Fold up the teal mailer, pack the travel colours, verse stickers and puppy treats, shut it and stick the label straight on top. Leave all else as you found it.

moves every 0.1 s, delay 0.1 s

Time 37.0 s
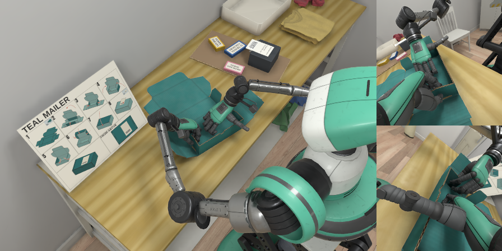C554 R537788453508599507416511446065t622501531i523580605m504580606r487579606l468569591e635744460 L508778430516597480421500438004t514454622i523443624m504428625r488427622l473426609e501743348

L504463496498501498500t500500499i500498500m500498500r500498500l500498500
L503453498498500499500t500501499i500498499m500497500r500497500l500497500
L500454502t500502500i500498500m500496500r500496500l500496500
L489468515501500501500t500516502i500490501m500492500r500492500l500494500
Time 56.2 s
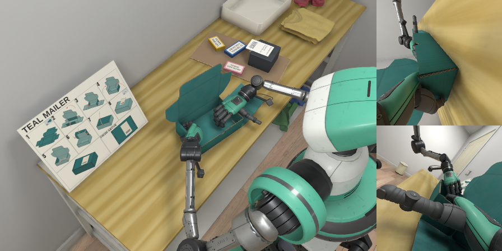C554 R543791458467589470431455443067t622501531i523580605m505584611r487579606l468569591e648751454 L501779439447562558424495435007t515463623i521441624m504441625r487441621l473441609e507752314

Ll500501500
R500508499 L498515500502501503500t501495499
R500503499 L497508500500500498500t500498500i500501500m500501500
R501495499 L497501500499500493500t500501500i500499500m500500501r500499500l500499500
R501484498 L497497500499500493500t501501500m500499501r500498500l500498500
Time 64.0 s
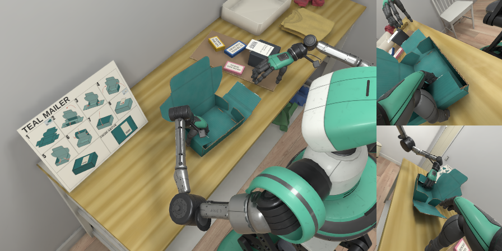C554 R587758494467594489411466470096t515488623i521606624m504606625r487606621l472605602e686720456 L512781435486598488425482437061t515492624i522415625m504417625r487420621l473413609e502745347

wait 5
R498501503t500509501i500492501m500495500r500495500l500497502
R497502505500499500500t500514501i500486501m500490500r500489500l500493504
R496502506t500515501i500486501m500488500r500488500l500491505
R496502507500499500500t500512500i500488500m500488500r500488500l501491504
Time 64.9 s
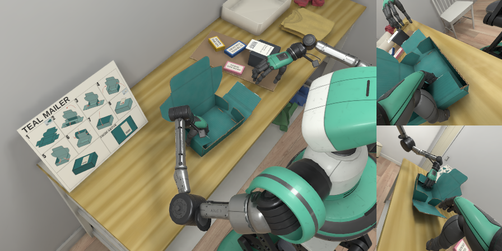C554 R586759495467594489411465469078t515501624i521592625m504597625r488596621l472598606e684722457 L512781435486598488425482437061t515492624i522415625m504417625r487420621l473413609e502745347

R496502506t500513500i500488500m500488500r500487500l501490503
R497503505500499500500t500512500i500489500m500488500r500488500l500491502
R498509503t500505500i500495500m500488500r500489500l500492501
R498514502t500503500i500496500m500495500r500495500l500494500
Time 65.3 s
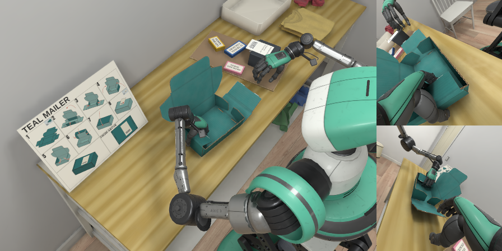C554 R585761497467594488412465468051t515514624i521579626m504581625r488581621l472586609e682725457 L512781435486598488425482437061t515492624i522415625m504417625r487420621l473413609e502745347

R498517501500500501500t500499500i500499500m500501500r500497500l500494500e499504499
R498518500t500506499i500495499m500500499
R499518500499500501500t500501500i500499500m500497500
R499517500t500504500i500497500m500498500
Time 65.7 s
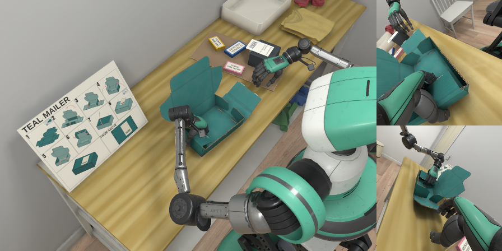C554 R585768497466593488412464468045t515517624i521576625m504579625r488578621l472580609e681728457 L512781435486598488425482437061t515492624i522415625m504417625r487420621l473413609e502745347

R499517501500500501500t500499500i500501500m500498500
R498518501500500501500t500499500i500501500m500499500
R498518500
R498516500500500501500
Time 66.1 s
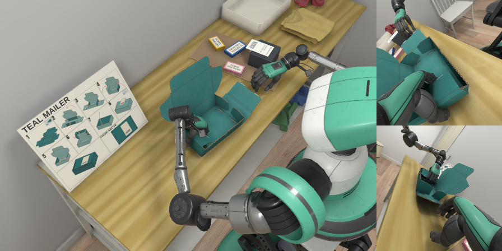C554 R584776496465593487413463468045t515517624i521577625m504577625r488578621l472580609e679731456 L512781435486598488425482437061t515492624i522415625m504417625r487420621l473413609e502745347

R499510500
hold
hold
hold
R490500495498500503500
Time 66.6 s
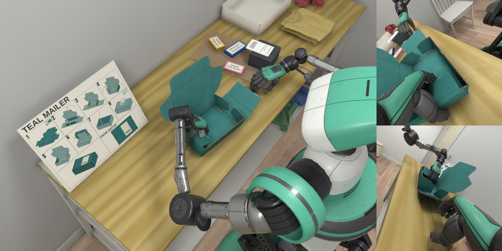C554 R584778496464593487413462468046t515516624i521577625m504577625r488578621l472580609e679733455 L512781435486598488425482437061t515492624i522415625m504417625r487420621l473413609e502745347

R481500489497500506500
R477499487497499507500
R477497487498499507500
R479493488499497508500
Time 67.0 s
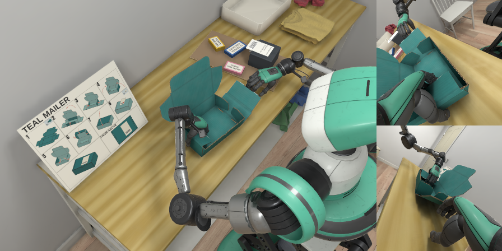C554 R577778492457589484417454469046t515516624i521577625m504577625r488578621l472580609e676738454 L512781435486598488425482437061t515492624i522415625m504417625r487420621l473413609e502745347

R480490488499495508500e491507501
R480487489500495507500
R480487489500495507500
R479488488500494506500
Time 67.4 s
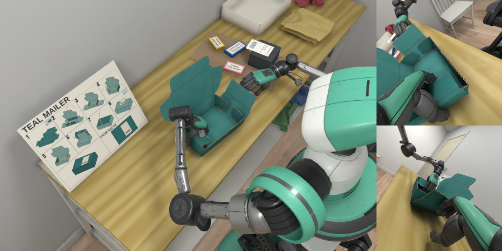C554 R568773486448583480425445464046t515516624i521577625m504577625r488578621l472580609e671741454 L512781435486598488425482437061t515492624i522415625m504417625r487420621l473413609e502745347

R479488489500493505500m500501500
R479489489501494505500
R478490488501494505500
R477492487503494505500
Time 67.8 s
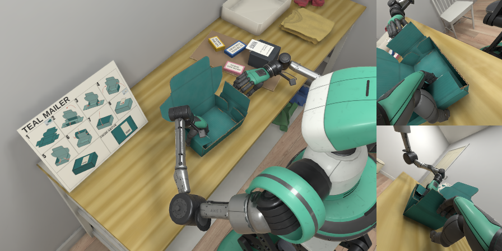C554 R559768481444579476433439457045t515516624i521577625m504577625r488578621l472580609e664744455 L512781435486598488425482437061t515492624i522415625m504417625r487420621l473413609e502745347

R477495487504495504500m500502501
R477501487505496503500i500502500m500500501
R478506488505497503500m500499500
R480514489505500502500i500504500e492506497
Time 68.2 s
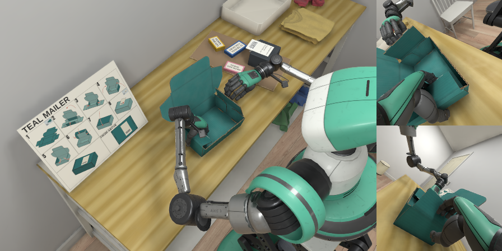C554 R549766475441577476440439448045t515516624i521574625m504578626r488578621l472580609e657747455 L512780435486598488425482437061t515492624i522415625m504417625r487420621l473413609e502745347

R482518490505503501500i500505501e497505496
R489514494504503500500
R495507498502501500500i500502501
hold
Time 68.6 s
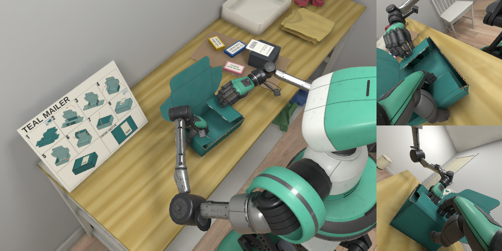C554 R543771472439578482440441446047t515516624i521579626m504577625r488578621l472580609e656749454 L512780435486598488425482437061t515492624i521415625m504417625r487420621l473413609e502745347

hold
Ri500499500
R499502501501501499500t500503500i500500499m500497500r500497500l500497500
R497503501508502495500t500505500m500495500r500495500l500495500
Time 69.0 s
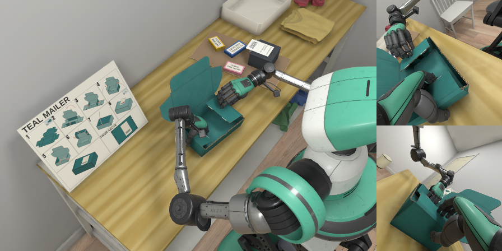C554 R543771472439577483440441446047t515516624i521580626m504577625r488578621l472580609e656749454 L512780435486598488425482437061t515492624i521415625m504417625r487420621l473413609e502745347

R494506500516503490500m500499500r500495500l500495500
R493509501520504488500t500504500r500495500l500495500
R493512501521504488500t500504500r500495500l500495500
R493517502521504488500i500500501m500500501r500495500l500495500
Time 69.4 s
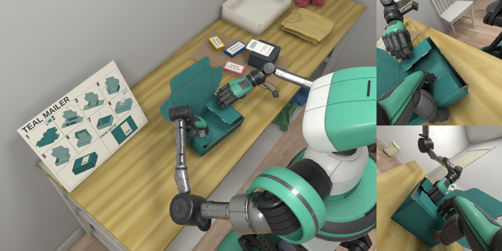C554 R542772472449586504432462437043t515522624i521582625m504577625r488571621l472573609e658743458 L512780435486598488425482436061t515492624i521415625m504417625r487420621l473413609e503745347

R494521504521503489500t500503500m500501501r500495500l500495500
R495523505522503491500t501506499i501495500m500498500r500506500l500506500
R496515505522502495500
R500512506515501498500i500495500
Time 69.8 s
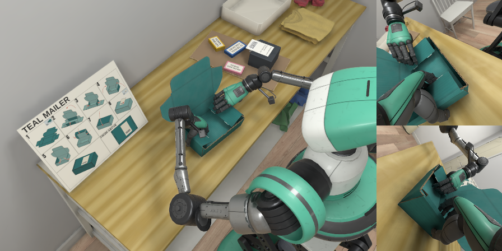C554 R540777474459585533426491433043t516523624i521583625m504579625r488571622l472572609e657741460 L512780435486598488425482436061t515492624i521415625m504417625r487420621l473413609e502745347

R501512507508501501500t499505499m501497500
R501513509504501501500r500499500
R502513510503501501500r500499500 Lt500498500
R502513511503501500500
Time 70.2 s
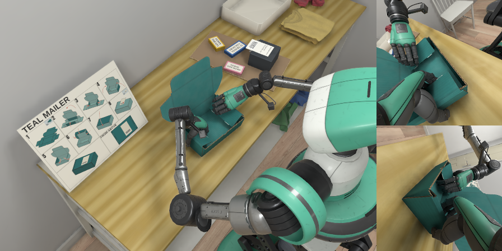C554 R540777474456580542427495432043t516525624i520585625m504580625r488574622l472576609e659741459 L512780435486598488425482436062t515492624i521414625m504417625r487420621l473413609e502745347

R502514511503502500500
R501513511503502500500
R501512510503502499500
R501511510503502498500 Lt501499500
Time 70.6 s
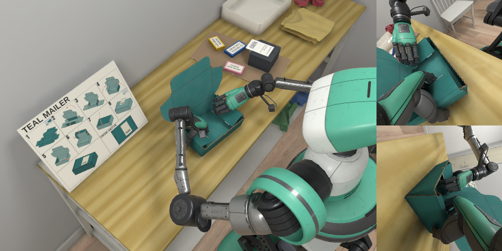C554 R540778475452576543427493432043t515526624i520587625m504581625r488574622l472576609e661742458 L512780435486598488425482436061t515491624i521414625m504417625r487420621l473413609e502745347

R501511510503502498500
R500511510504502498500
R500510510504502498500
R501510509503502498500
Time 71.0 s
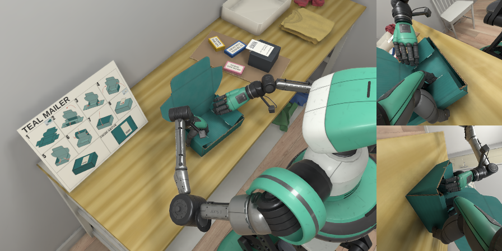C554 R540778475451574546427494432043t515527624i520588625m504581626r488574622l472576609e662742458 L512780435486598488425482436061t515491624i521414625m504417625r487420621l473413609e502745347

R501510509503502499500
hold
hold
hold
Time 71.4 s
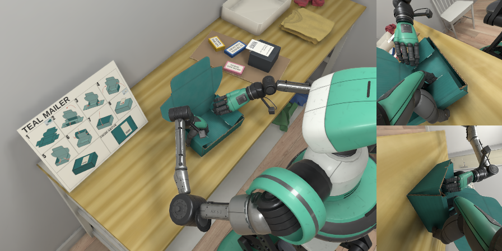C554 R540778475450572547427494432043t515527624i520588625m504581626r488574622l472576609e663742458 L512780435486598488425482436061t515491624i521414625m504417625r487420621l473413609e502745347

R501508510502502498500
hold
R500508509502502498500
Rm500494499
hold
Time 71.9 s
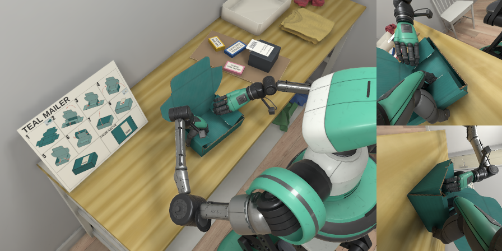C554 R540778475449571548427494432043t515527624i520588625m504581626r488574622l472576609e663742458 L512780435486598488425482436061t515491624i521414625m504417625r487420621l473413609e502745347

hold
R501507509
hold
hold
R501506509
hold
R500506509
Ri501490500
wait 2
R501505508
hold
R501505508
hold
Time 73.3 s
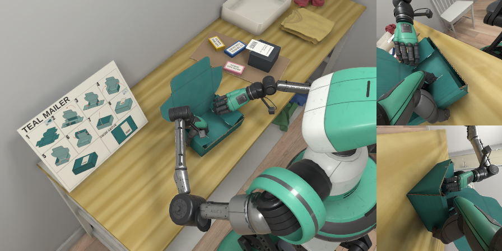C554 R540778475450572549426494432042t515527624i521588625m504581625r488574622l472576609e663742458 L512780435486598488425482436061t515491624i521414625m504417625r487420621l473413609e502745347

hold
R498504504t500501500i500495501m500498500 L495502500503498502500t500491500i500504500m500502500
R495504501t500499500i500499500m500499500 L493496502508497501500t501477498i500511500m500506499l500502500
R494504498i500501500m500502500r500501500l500501500 L492491504516498501500t502464492i499519498m500509498l500503501
R496503496t501500500i501503500m500503500r500502500l500502500 L492489504522500501500t503466491i499517498m500509498
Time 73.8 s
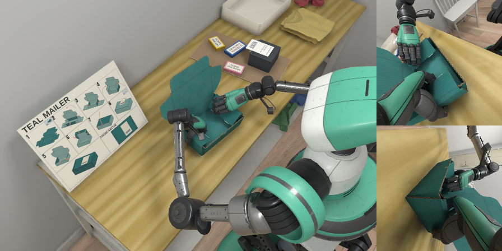C554 R538778476451572550426495433046t514523624i520588625m504581626r488574622l472576609e662743458 L510779436486599500426490433045t516483624i521423625m504422624r487420621l473410608e502746341

R498502496t501501500m500503500r500503500l500503500 L493490503524500502500t503461487i500518496m501512498r500501500l500507502
Ri501501500 L493492504524499502500i500516497r500507500l500507502
R500502499t502503499 L493494504521499502500t501461487r500505500
Ri500499500m501499500 L493496503517499502500t500460487i500513499m500503500r500506499l501504501
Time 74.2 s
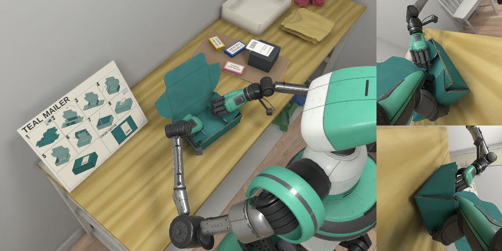C554 R538778475451572550426496433052t514521624i521591625m503585625r488577622l472579609e661743457 L506776439482594530427508432040t517484625i521427624m505431623r488419622l472412609e504750329

Rt503504499i500497500 L493499503513499504500i500511499l501503501
Rt502504499i500496500 L494500503509499506500
Rt502504500i500496500m502498500 L496502503506499510500
Ri500496500m502497500 L497507502504499514500t505459487i499510499r499506499
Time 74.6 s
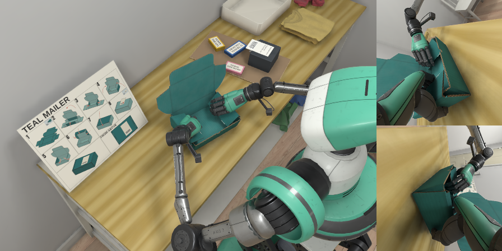C554 R538778475451572550426496433049t515523623i521588625m503585625r488577622l472579609e661743457 L503776440471587541426506433039t514483624i521428624m505430624r489417622l473410609e505751325

L497507500504499510500
Rt502505499i500497500m502497500 L497505499504499504500m499505499r499507499
Rm501497500 L496507498505498502500
Ri500497500 L495508498505498502500t503464487i500511498l501505501
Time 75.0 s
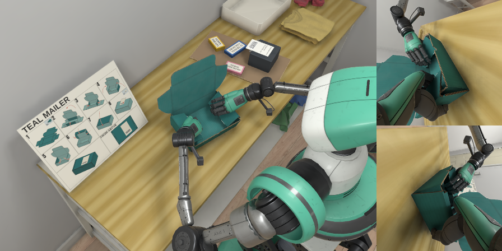C554 R538778475451572550425496433047t515523624i521586625m504585626r488577622l472579609e661743457 L503777440461581544425501433036t516480624i521427624m504430624r489417621l473410609e505751323

Rm501496500 L494510498505498501500
L493511498506498501500
Rt501504500 L493511498506498501500i500514498r499505500l499504501
Rm501495500 L494511498506499502500
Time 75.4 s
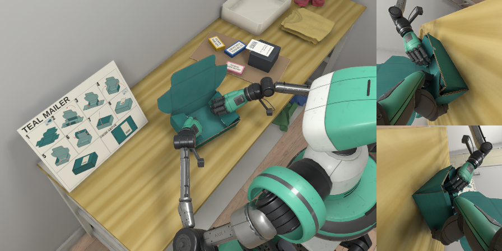C554 R538778475451571550425496433046t516524624i521585625m504585626r488577622l472579609e661743457 L502776440459579546426500433035t517479624i521428624m504429624r489416621l473411609e505751321

Ri500497500 L494511498507499502500
L494511499507499502500
Rm501494499 L493511499507499502500
Rt501503499 L493511499508499501500
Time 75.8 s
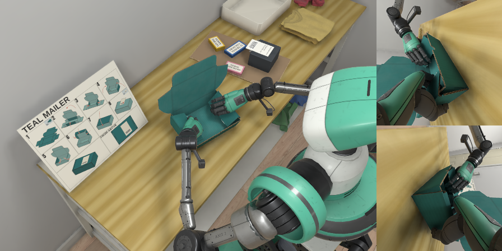C554 R538778474451571550425496433046t515524624i521585625m504585626r488577622l472579609e661743457 L502776440456576548426500433035t518479624i521428624m504429624r490415622l472412609e506751320

Ri500497500
Lr498505500
Rm502494499
hold
Rm502493500 L493513500506500500500t501473492i500511498m500505499r499504500
R498504501499502498500 L494510501504504498500t500491499i500504500m500502500r499501500l500501500
